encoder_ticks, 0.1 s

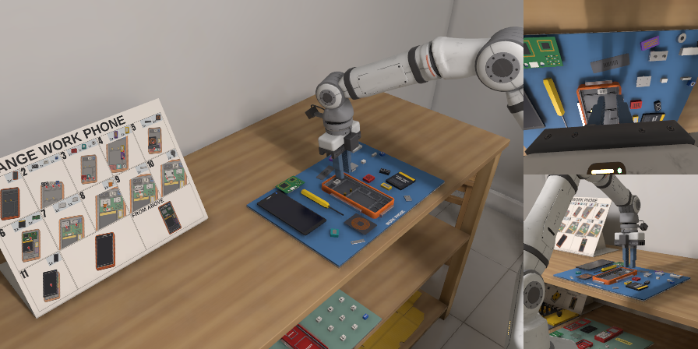R joints 6 36 85 -5 69 11, 622 -74 48, -17 -6 -98, -25 -96 10, 21. Torso joints 347. Camera 306 948 775, 39 -72 -58, -88 -47 0
2114,2453,3010,1996,2835,2175,21,347

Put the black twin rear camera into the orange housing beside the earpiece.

2160,2395,3104,2001,2756,2066,21,347
